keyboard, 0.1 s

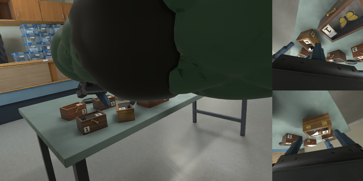R -44 212 731, -63 77 -11, 17 0 -99, 110. L -140 211 681, 31 87 38, -87 10 47, 0. Camera 298, -2 24 97, 100 9 0

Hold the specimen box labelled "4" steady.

R> a2 f4 s1
